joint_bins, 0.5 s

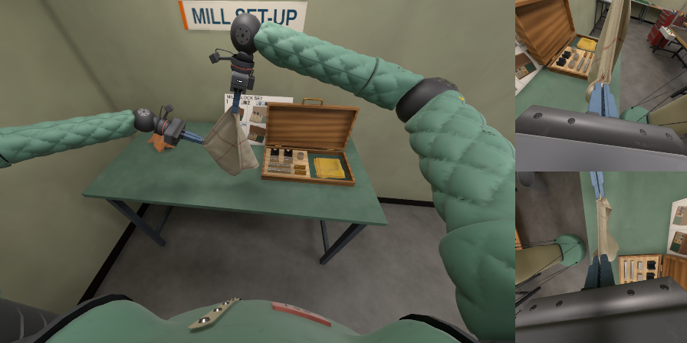R joints 89 21 -76 101 100 -91 -14, 705 118 1291, -10 23 -97, 99 8 -8, 2. L joints 84 70 -97 108 151 -49 -85, 705 278 1149, 2 -91 -42, -100 -1 -1, 2. Torso joints 828. Base. Head 3 47. Camera 145 10 1586, 67 3 -74, 5 -100 0

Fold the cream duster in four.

146 111 112 122 119 106 151 0 90 118 147 126 169 143 84 0 128 128 128 128 128 128
